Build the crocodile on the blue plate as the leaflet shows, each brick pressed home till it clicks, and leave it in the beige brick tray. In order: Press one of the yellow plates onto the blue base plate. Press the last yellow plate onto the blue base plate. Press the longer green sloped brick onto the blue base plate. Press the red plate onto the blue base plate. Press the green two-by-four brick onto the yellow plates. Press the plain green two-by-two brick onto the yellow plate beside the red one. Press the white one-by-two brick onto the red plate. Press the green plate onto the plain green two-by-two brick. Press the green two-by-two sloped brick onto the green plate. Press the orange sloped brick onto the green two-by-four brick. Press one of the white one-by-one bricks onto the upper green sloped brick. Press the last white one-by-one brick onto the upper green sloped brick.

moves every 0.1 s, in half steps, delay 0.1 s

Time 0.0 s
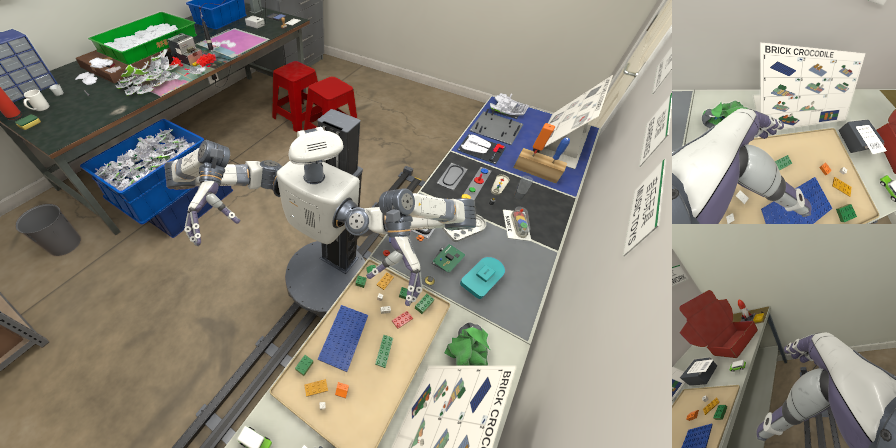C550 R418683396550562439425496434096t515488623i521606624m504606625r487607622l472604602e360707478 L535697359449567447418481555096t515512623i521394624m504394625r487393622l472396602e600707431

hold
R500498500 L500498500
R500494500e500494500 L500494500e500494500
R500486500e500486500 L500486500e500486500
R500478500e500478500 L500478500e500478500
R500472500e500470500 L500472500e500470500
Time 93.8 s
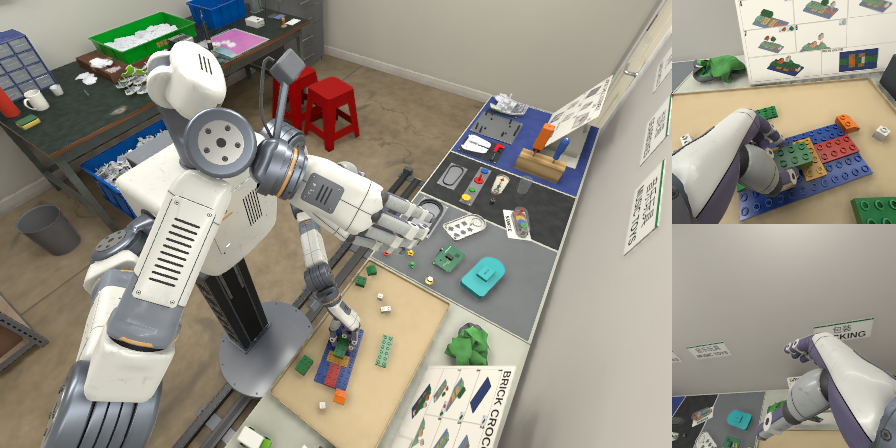C550 R519583329560562550566496425096t515488623i521606624m504606625r487607622l472604602e437607270 L505754343485587452405500530014t515473624i516433625m506456569r490459562l479460556e472720455

L499522504t504461482m500500497l501499498
L501526504m500500497r500499497l500499498
L501528504506500501500
L501528506m500499498r500499498l500499498
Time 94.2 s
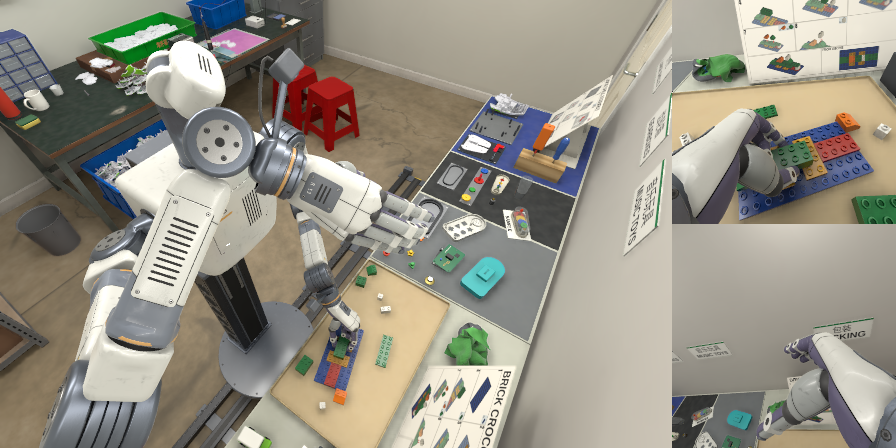C550 R519583329560562550566496425096t515488623i521606624m504606625r487607622l472604602e437607270 L504755343485587453405500530013t516472624i516433625m506456566r490459559l479460554e472720455

L499532506
L499536506508498503500e502500500
L499540508t503461482m500499499r499499499l500499499
L501540506
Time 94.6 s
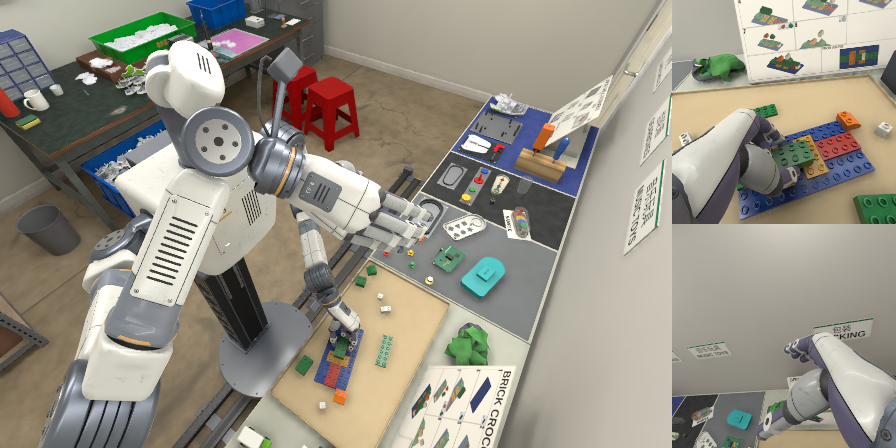C550 R518583329560562550566496425096t515488623i521606624m504606625r487607622l472604602e437607269 L505756343485587453405500531013t518472624i516433625m506456564r490458557l479459551e472720455

L502502498500500500500
L500500498504500503500
L502502498
hold
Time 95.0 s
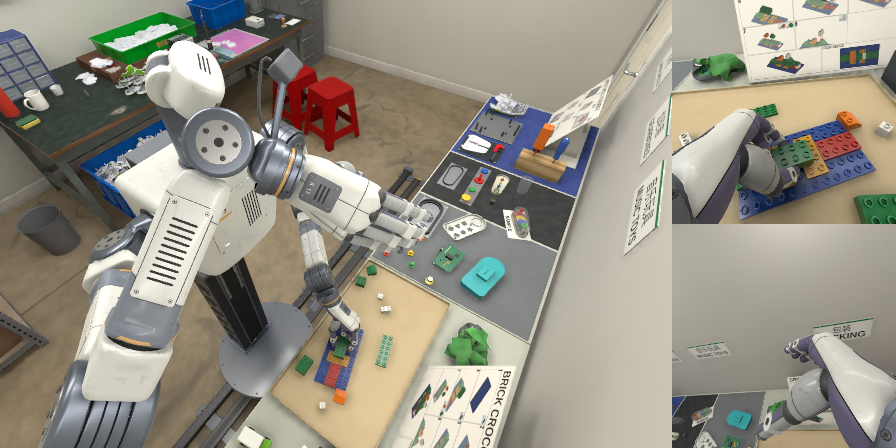C550 R519583329560562550566496425096t515488623i521606624m504606625r487607622l472604602e437607269 L505756343485587453405500531014t517473624i516433625m506455563r490457556l478458551e473720455

hold
hold
L500504500504498501500t504461483i506537483
L500502502t501480494i502519494
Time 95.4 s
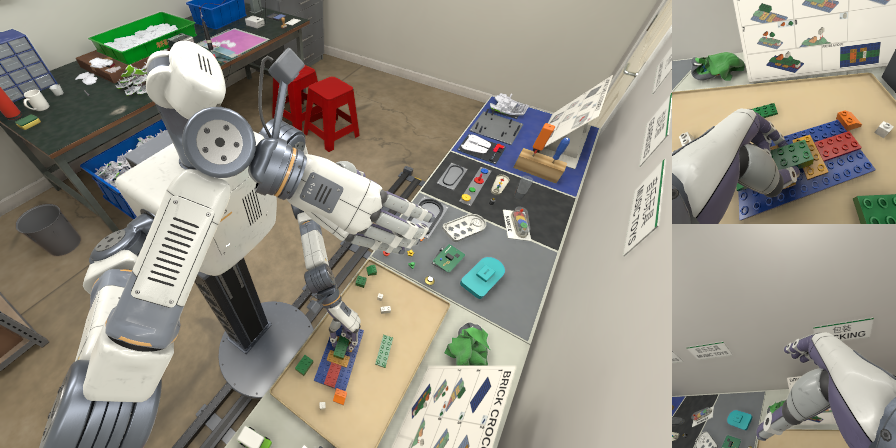C550 R519583329560562550566496425096t515488623i521606624m504606625r487607622l472604602e437607270 L505756343484587454405499530014t517473624i516433625m506455563r490457556l478458551e473720455

Lt500501500i500499500
L500502502t500502500i500498500
L500498502t500504500i500496500
L500484500t500507500i500494500m500501503r500501502l500501502
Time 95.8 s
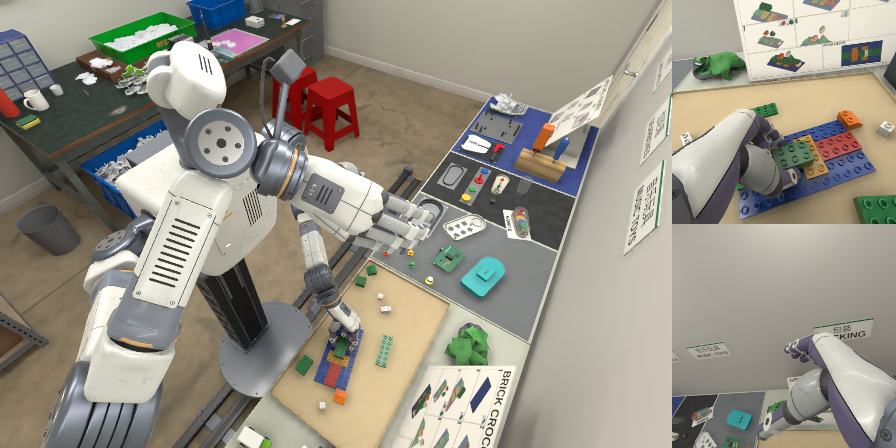C550 R519583329560562550566496425096t515488623i521606624m504606625r487607622l472604602e437607270 L505756343485588455405498530017t516475624i515432625m506455563r490457556l478458551e472720454

L501466504t500505500m500501505r500500503l500502503
L507448519502502500500t499504500i499496500m500500506r500501503l501503504
L511442540t499501500i500499500m500500506r500501506l500501504
L520452570504502499500m500500505l500500503e528476562
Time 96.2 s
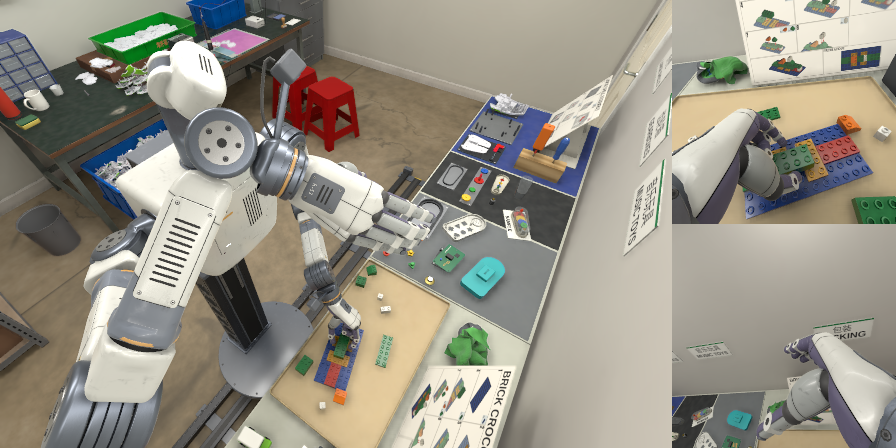C550 R519583329560562550566496425096t515488623i521606624m504606625r487607622l472604602e437607270 L505752344484588455405498530025t516480624i516426625m506456567r490458558l478459553e473720455

L524468595507500497500m500501505r500501505l500500503e528462588
L530484609507500497500
L530494611507502497500r500500502l501500502
L532498611507502497500
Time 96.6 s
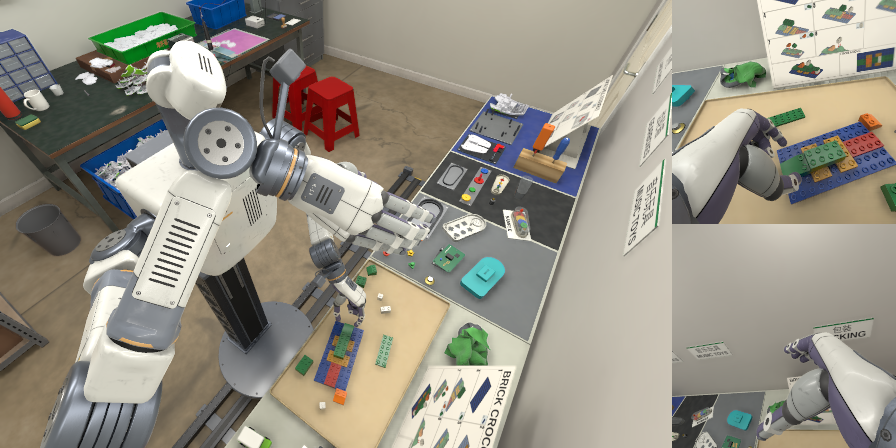C550 R519583329560562550566496425096t515488623i521606624m504606625r487607622l472604602e437607269 L510743360485590459405498530026t515481624i515425625m506456574r490460565l478460558e478714469

L532500611507502497500r500500501l501500501
L532502611506502499500e525408604
L532504611507502497500l500501501e526398598
L529506602507502497500
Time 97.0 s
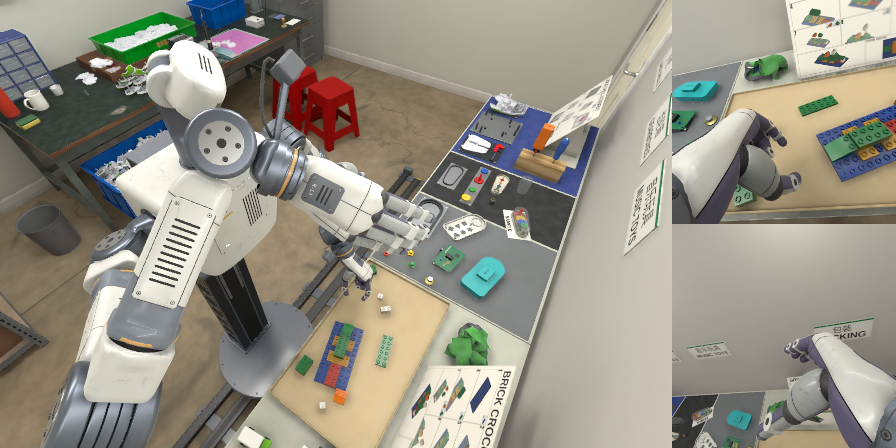C550 R519583329560562550566496425096t515488623i521606624m504606625r487607622l472604602e437607269 L516743381486592463405499532026t515481624i515425625m506457574r490460566l479460559e482699489

L525508590
L517516566504500499500
L511522542
L505520521
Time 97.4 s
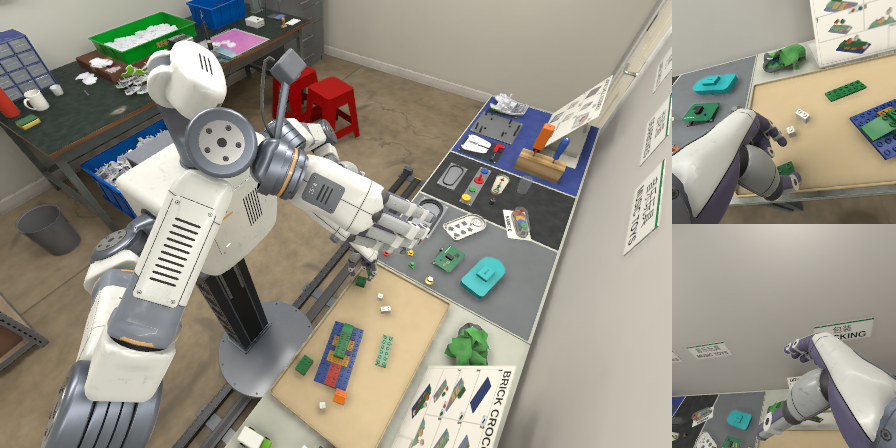C550 R519583329560562550566496425096t515488623i521606624m504606625r487607622l472604602e437607269 L521745398487593466405499533026t515481624i515425625m506457574r490460566l478461560e486682503

hold
hold
hold
L500508498
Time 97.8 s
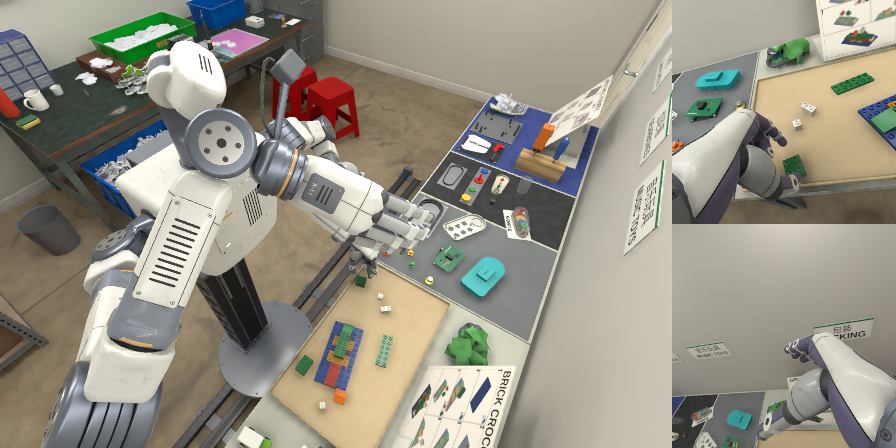C550 R519583329560562550566496425096t515488623i521606624m504606625r487607622l472604602e437607270 L522747401488593466405499532026t515481624i515425625m506457574r490460566l478461560e485680504

L500516498498500500500
L500528500
L500534500498502500500
L500536500
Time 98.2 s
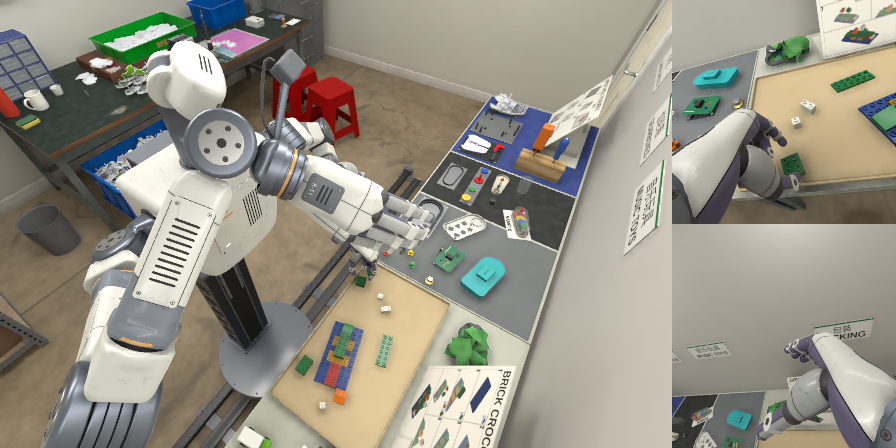C550 R519583329560562550566496425096t515488623i521606624m504606625r487607622l472604602e437607270 L522751401488593466405499532026t515481624i515425625m506457574r490460566l478461560e484682503

L502532500
L500526500
L500518500t500495500i500503500
L500512500
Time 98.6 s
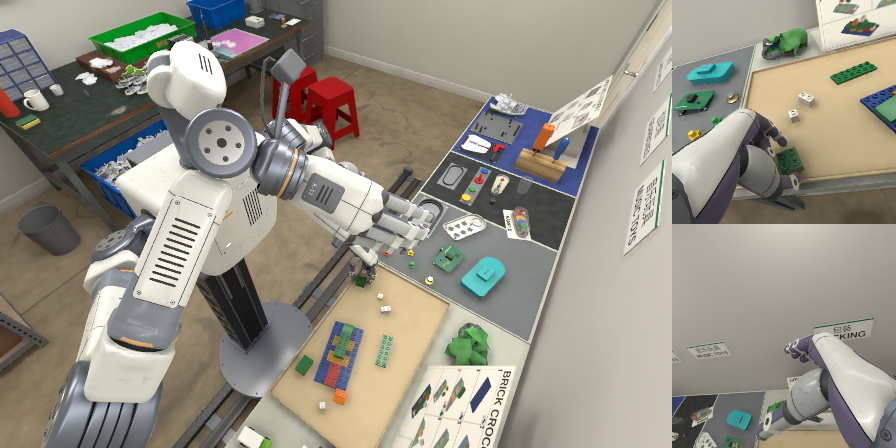C550 R519583329560562550566496425096t515488623i521606624m504606625r487607622l472604602e437607270 L522757401487593465406500533025t515481624i515425625m506457574r490460566l478461560e482685502

Lt500499500i500503500
Lt499500500i500503500
Li500503501
Li500503500
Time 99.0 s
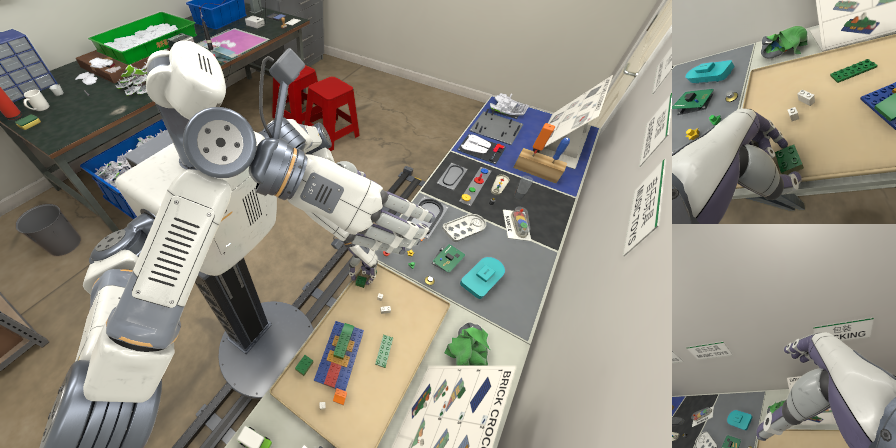C550 R519583329560562550566496425096t515488623i521606624m504606625r487607622l472604602e437607270 L522757401487593465406500533023t515481624i516429625m506457574r490460566l478461560e481686501

Li500504500
L500502500i500505500
Li499504500
Li500505500
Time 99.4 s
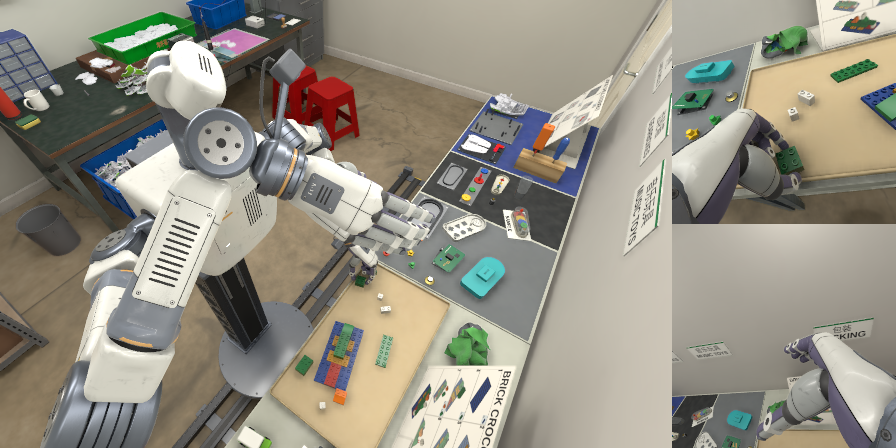C550 R519583329560562550566496425096t515488623i521606624m504606625r487607622l472604602e437607269 L522757401487593465406500533021t515481625i516433626m506457574r490460566l478461560e481686501

Li500505500
Li500505500
Lt500495499i500503499
Lt500488498i501509497m500500498r500500498l501499498
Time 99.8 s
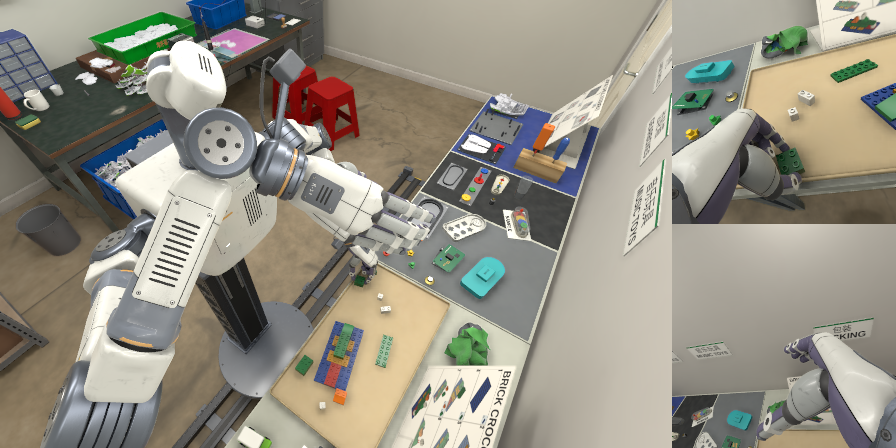C550 R519583329560562550566496425096t515488623i521606624m504606625r487607622l472604602e437607269 L522757401487593465406500533020t515481625i515437626m506457574r490460566l478461560e481686501

Lt501480496i502515494m500500497r500500497
Lt501479495i503517494l501499497
Lt502478495i503517494m500500497r500500497
Lt502479495m500500497r500500497l501500498
